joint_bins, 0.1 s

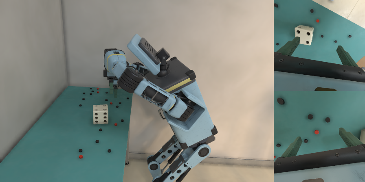R joints 97 74 -55 129 -87 104 -127, 387 -343 104, 1 0 -100, -1 100 0, 110. L joints 150 8 -90 86 -59 96 -100, 432 -23 279, 0 0 -100, 0 100 0, 110. Torso joints 381. Base. Camera 477 1219 786, -15 -91 -39, -99 14 5

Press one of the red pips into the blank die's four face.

128 127 128 126 128 129 128 162 127 127 128 132 127 125 132 162 128 128 128 128
